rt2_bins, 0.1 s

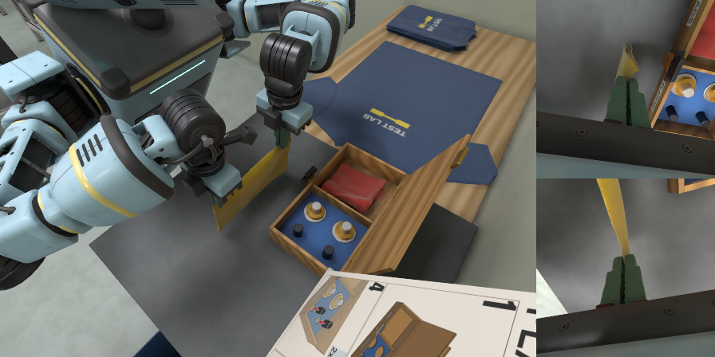R 456 -161 998, 0 1 -100, 100 -2 0, 2. L 460 43 998, -1 0 -100, 100 -2 -1, 2. Base. Camera 718 -310 1464, -38 44 -81, 77 63 -2

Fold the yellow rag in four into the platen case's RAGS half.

0 131 133 129 128 128 129 255 130 133 129 128 128 128 255 128 128 128
